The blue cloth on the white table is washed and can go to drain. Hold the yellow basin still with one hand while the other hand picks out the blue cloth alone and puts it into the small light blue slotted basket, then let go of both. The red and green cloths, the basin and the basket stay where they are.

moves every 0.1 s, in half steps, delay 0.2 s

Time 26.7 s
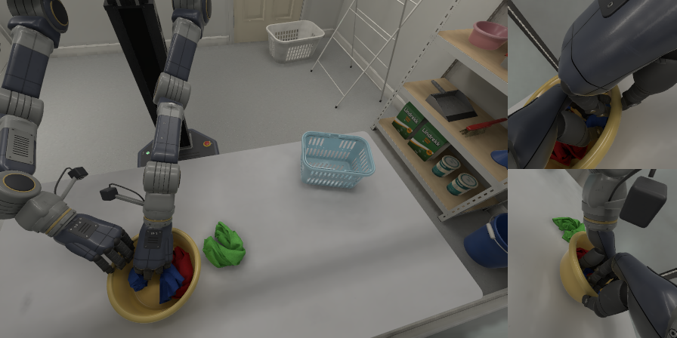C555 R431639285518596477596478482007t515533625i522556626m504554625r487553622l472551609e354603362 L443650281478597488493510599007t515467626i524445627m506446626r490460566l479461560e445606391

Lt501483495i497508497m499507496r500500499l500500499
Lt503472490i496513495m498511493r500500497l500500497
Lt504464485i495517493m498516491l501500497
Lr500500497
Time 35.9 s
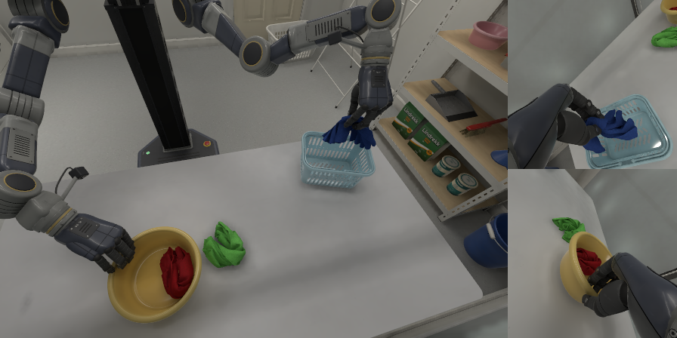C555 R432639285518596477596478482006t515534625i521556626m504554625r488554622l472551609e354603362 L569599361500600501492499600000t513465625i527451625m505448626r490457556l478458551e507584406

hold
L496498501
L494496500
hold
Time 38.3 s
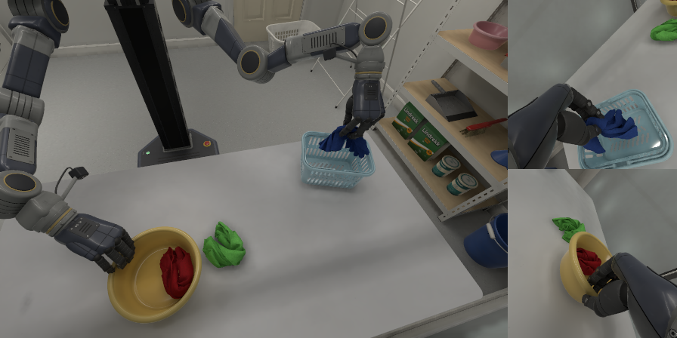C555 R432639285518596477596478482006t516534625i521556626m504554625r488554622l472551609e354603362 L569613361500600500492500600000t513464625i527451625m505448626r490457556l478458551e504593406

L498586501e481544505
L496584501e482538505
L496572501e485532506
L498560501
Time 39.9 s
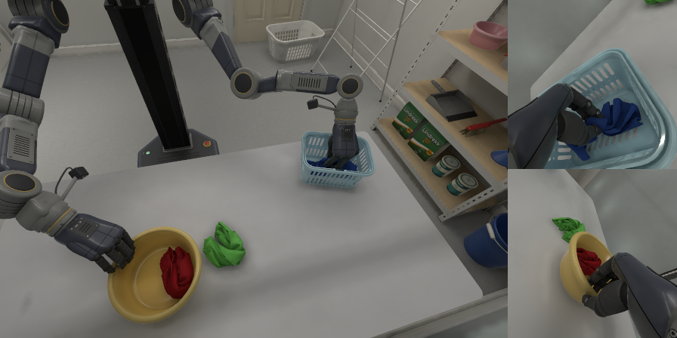C555 R432639285518596477596478482006t516534625i521556626m504554625r488554622l472551609e354603362 L569644361500600500492500600001t513464625i525449626m506447626r490457557l478458551e499608409

Lt501520500i499479498m500481499l500501506
Lt500512500i499489499m500491500r500500502l500500502
Lt500503500i499497500m500498500r500500502l500500501
Lr500500502
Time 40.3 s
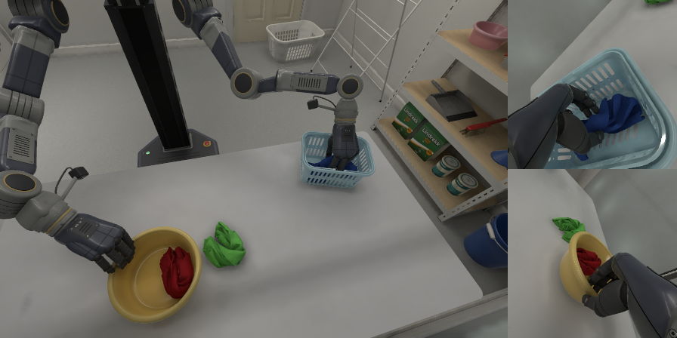C555 R432639285518596477596478482006t516534625i521556626m504554625r488554622l472551609e354603362 L569644361500600500492500600040t515480624i524426625m506425625r490459562l479461559e499608409

Li500501500r500500502
L499498503498498501500
Lr500501501
Lr500501501
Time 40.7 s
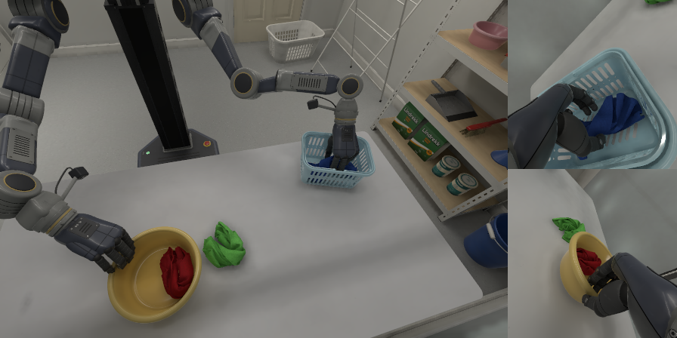C555 R432639285518596477596478482006t516534625i521556626m504554625r488554622l472551609e354603362 L569644361500600500492500600041t515481624i523425625m506425625r490459565l479461560e499608409

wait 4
Rt500509498i499494498m500498499r500499500
Rt500501500i500499500m500499500r500499500
Rt500499500i500502500m500502500r500502500l500502500
Rt500498500i500503500m500503500r500503500l500503500
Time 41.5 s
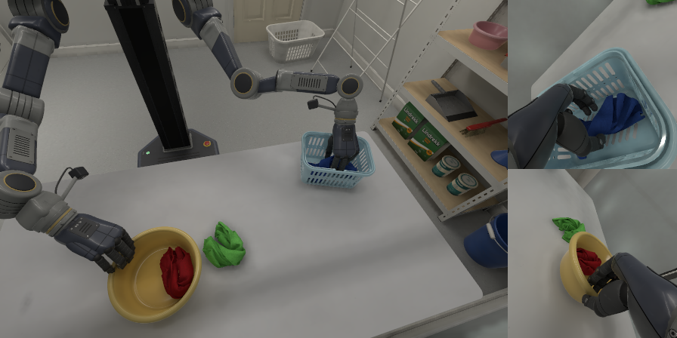C555 R432639285518596477596478482007t515533625i521556626m504554625r488554622l472551609e354603362 L569644361500600500491500600041t515481624i523425625m506425625r490460566l479461560e499608409

Rt500497500i500504500m500504500r500504500l500505500
Rt500493499i500510499m500510500r500509500l500512500
Rt500486499i500516499m500513500r500513499l499520500
Ri500515499m500517500r500516500l500518500
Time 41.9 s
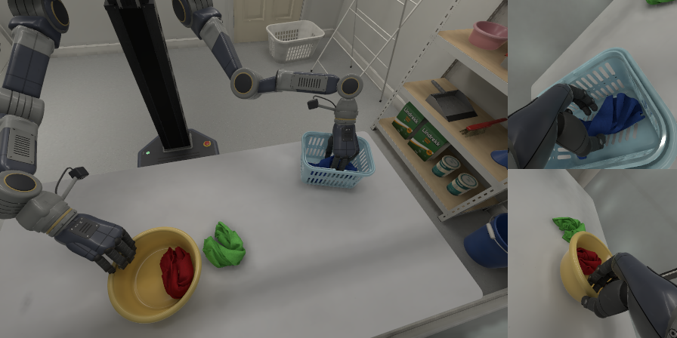C555 R432639285517596477596478482015t515529625i521560627m504558625r488558622l472555609e354603362 L569644361500600500491500600041t515481624i523425625m506425625r490460566l479461560e499608409

Rt500493500r500513500l500512500
Ri500503500r500507500l501507500
hold
hold
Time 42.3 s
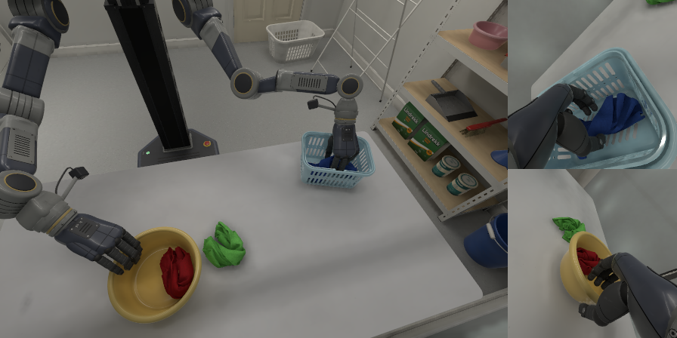C555 R432639285517596477596478482044t515517624i521576625m504576625r488576622l472576610e354603362 L569644361500600500491500600041t515481624i523425625m506425625r490460566l479461560e499608409

L496488501
L496472501
L498452501
L498434501
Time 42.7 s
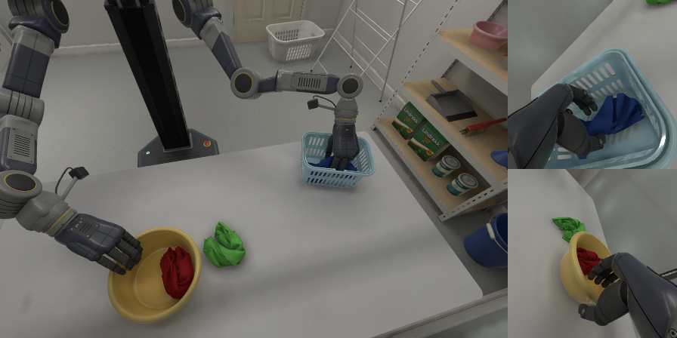C555 R432639285517596477596478482045t515517624i521577626m504576625r488577622l472579610e354603362 L569643361500600500491500600041t515481624i523425625m506425625r490460566l479461560e499608409

R494488507 L497418503
R491470510 L496406506
R484446515 L495400510
R476422520e467478491 L496400517
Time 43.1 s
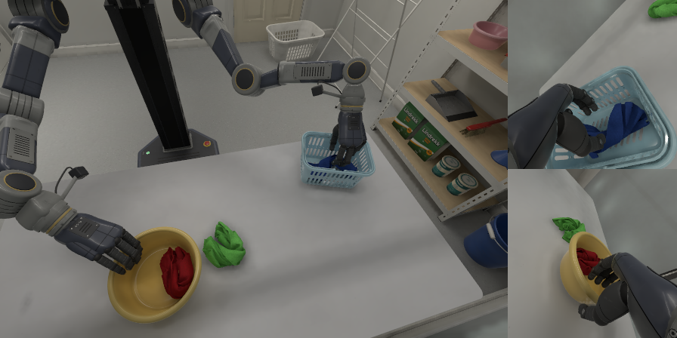C555 R431638286517596477596478482045t515517624i521577626m504576625r488577622l472579610e352603362 L569628361500600500491500600041t515481624i523425625m506425625r490460566l479461560e502601407

R466414524 L495412526
R462416523 L494428534
R464432518 L493450539
R467446515 L495468538
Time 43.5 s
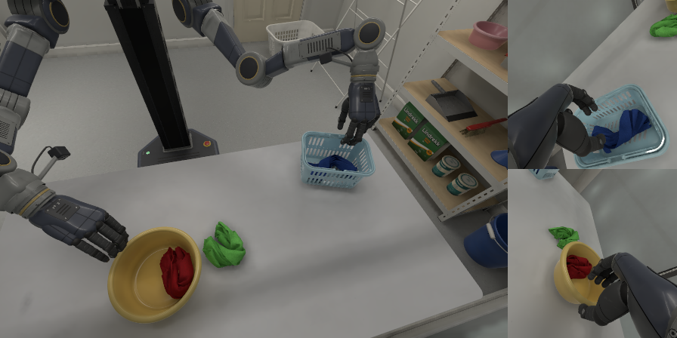C555 R426621290517596476596478482045t515517624i521576626m504576625r488577622l472579610e344599361 L568608365500600500491500600041t515481624i523425625m506425625r490460566l479461560e505592407

R476466509 L496484527e500496500
R489486504 L497494514e499494496
R496496501 L497498503
hold
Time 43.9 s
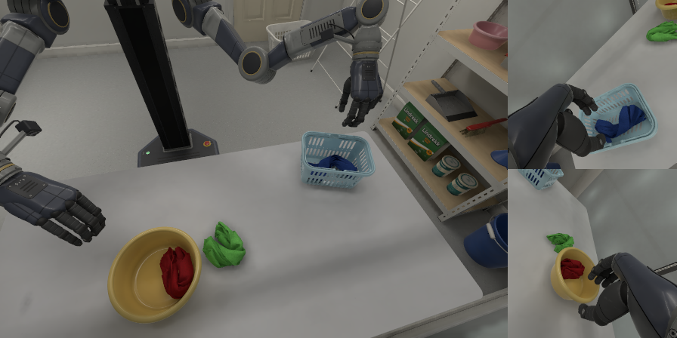C555 R420612292517596476596478482045t515517624i521576626m504576625r488577622l472579610e340597361 L568602372500600499491501600041t515481624i523425625m506425625r490460566l479461560e506591407

hold
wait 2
R496500501
R494500502
hold
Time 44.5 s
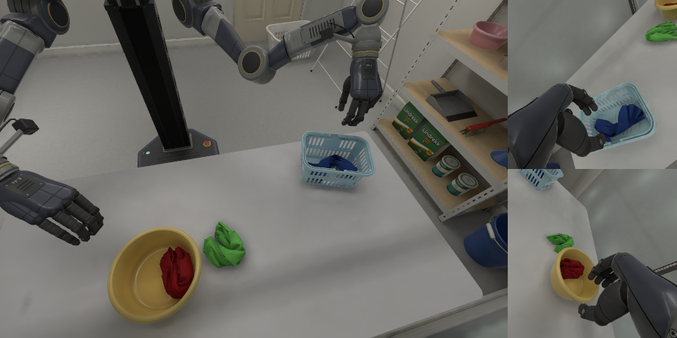C555 R420611292517596477596478482045t515517624i521576626m504576625r488577622l472579610e340597361 L568602372500600500491500600041t515481624i523425625m506425625r490460566l479461560e506591407

hold
hold
hold
hold
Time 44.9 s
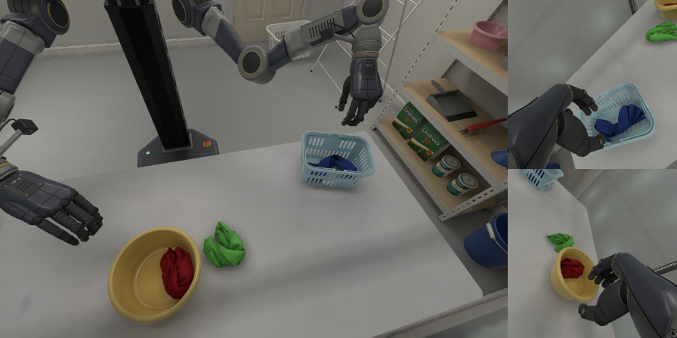C555 R420612292517596477596478482045t515517624i521576626m504576625r488577622l472579610e340597361 L568602372500600500491500600041t515481624i523425625m506425625r490460566l479461560e506591407

hold
hold
hold
hold
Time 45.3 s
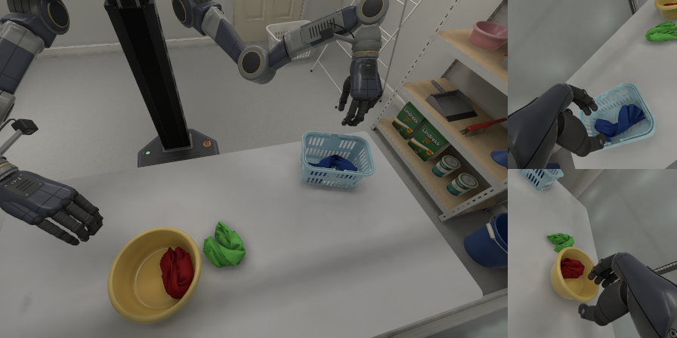C555 R420612292517596477596478482045t515517624i521576626m504576625r488577622l472579610e340597361 L568602372500600500491500600041t515481624i523425625m506425625r490460566l479461560e506591407

hold
hold
hold
hold
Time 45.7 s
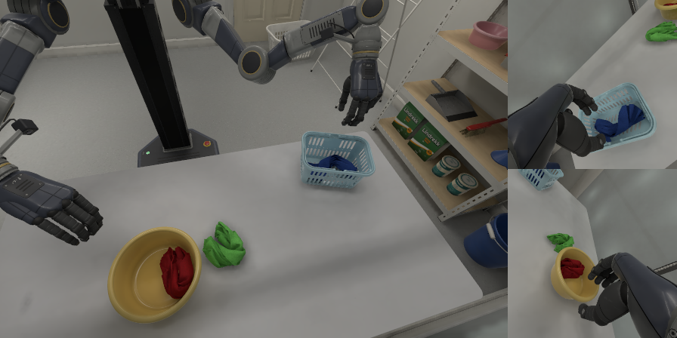C555 R420612292517596477596478482045t515517624i521576626m504576625r488577622l472579610e340597361 L568602372500600500491500600041t515481624i523425625m506425625r490460566l479461560e506591407

done
